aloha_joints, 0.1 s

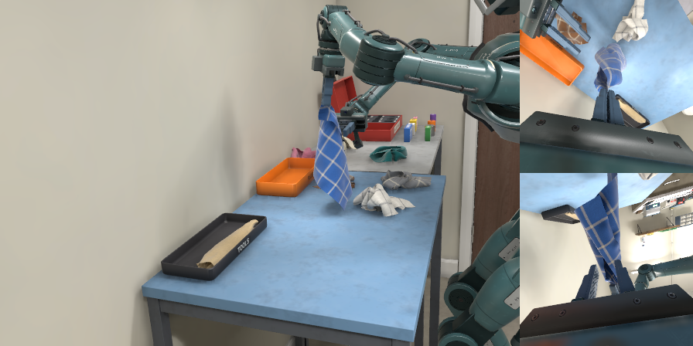R joints 100 31 -128 90 41 42 46, 494 23 199, 2 99 -10, -100 2 1, 30. L joints 105 30 -81 89 96 -103 -90, 498 126 306, 14 0 -99, -49 87 -7, 2. Torso joints 372. Base. Camera 125 1398 499, 40 -87 -28, -92 -40 -7
[1.829, 0.530, -1.408, 1.561, 1.670, -1.795, -1.571, 0.02, 1.737, 0.543, -2.236, 1.574, 0.721, 0.738, 0.809, 0.27, 0.372, 0.000, 0.000, 0.000]

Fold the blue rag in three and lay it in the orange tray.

[1.832, 0.528, -1.406, 1.557, 1.672, -1.799, -1.573, 0.04, 1.737, 0.543, -2.236, 1.574, 0.721, 0.738, 0.809, 0.27, 0.372, 0.000, 0.000, 0.000]
